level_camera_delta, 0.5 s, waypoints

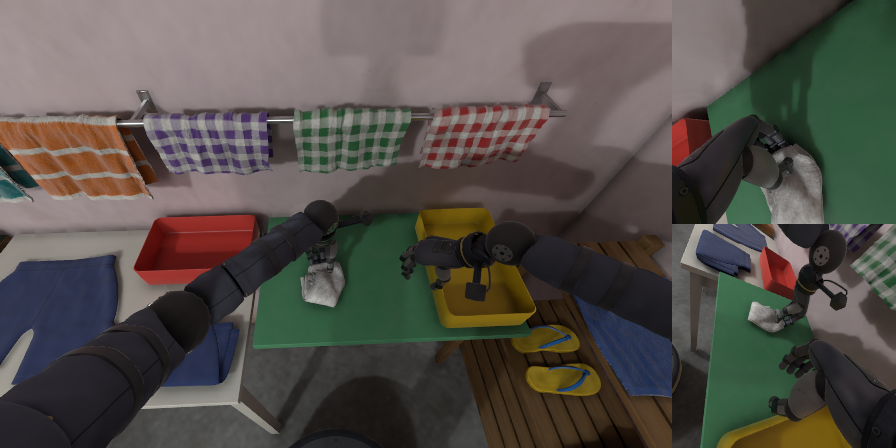R 190 601 342, 0 100 0, -85 0 53, 44, tips 15 18 124, 21 76 126, 4 77 125, -13 77 121, -27 79 109. L -18 689 426, 8 91 -40, 17 -41 -90, 9, tips 16 -40 120, 21 -62 123, 5 -66 124, -13 -66 122, -28 -68 109. Base. Head 0 50. Camera 1534, 0 77 64, 100 0 0

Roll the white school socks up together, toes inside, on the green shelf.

R500500500500500500499t500500500i500499500m500500500r500500500l500499500 L500500495502500501491t500494499i499506499m500506499r500506500l500506500 B500500500 E501500
